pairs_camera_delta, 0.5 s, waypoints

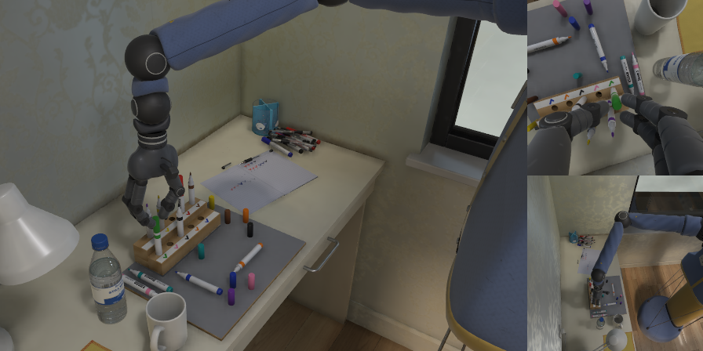R -243 87 1226, -7 87 49, -79 26 -56, 16, tips 0 -20 176, 15 18 178, -15 19 178. Base. Camera 922, 3 -83 -56

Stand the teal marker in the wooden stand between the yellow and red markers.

position x=+12 y=-5 z=-44 rotation rx=+5.6 ry=-24.3 rz=-11.3 grip=-1 thumb thumb_x=+0 thumb_y=+1 thumb_z=+0 index index_x=+0 index_y=+0 index_z=+0 middle middle_x=+0 middle_y=-1 middle_z=+0 | base forward=+0 left=+0 turn_left=+0.0
